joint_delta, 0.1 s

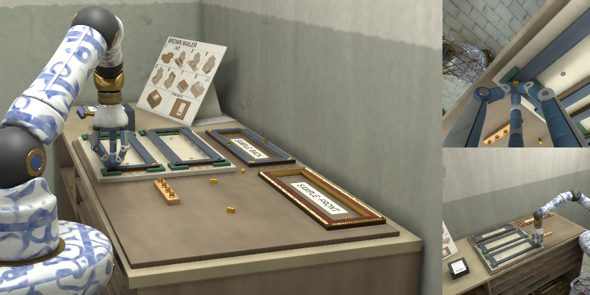R joints -45 49 34 74 -27 65 65, 305 507 62, 0 0 -100, 96 27 0, 3, tips 0 -10 146, 8 4 147, -8 4 146. Torso joints 518. Base. Camera 47 -1295 554, 28 93 -25, 96 -29 0

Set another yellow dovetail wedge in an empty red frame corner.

R500502499504498494498498t500507497i492493495m506496497
